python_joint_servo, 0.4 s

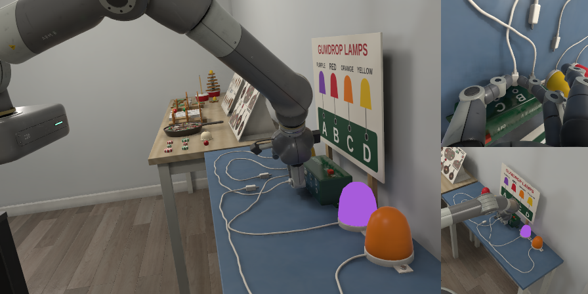R joints 15 70 38 78 -19 43 -101, 695 233 42, 0 50 -86, -12 86 50, 7, tips 0 -15 175, 30 95 176, 0 15 177, -30 96 175. Torso joints 892. Camera 640 -732 400, -13 96 -25, 99 10 -12
arm.servo_j([0.262, 1.225, 0.660, 1.363, -0.336, 0.745, -1.770])
arm.gripper.move(0.007)
arm.move_thumb(0.000, -0.015, 0.175)
arm.move_index(0.030, 0.095, 0.176)
arm.move_middle(0.000, 0.015, 0.177)
arm.move_ring(-0.030, 0.096, 0.175)
torso.move(0.892)

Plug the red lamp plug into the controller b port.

arm.servo_j([0.239, 1.244, 0.652, 1.300, -0.344, 0.786, -1.774])
arm.gripper.move(0.000)
arm.move_thumb(0.000, 0.013, 0.160)
arm.move_index(0.030, 0.095, 0.175)
arm.move_middle(0.000, -0.028, 0.151)
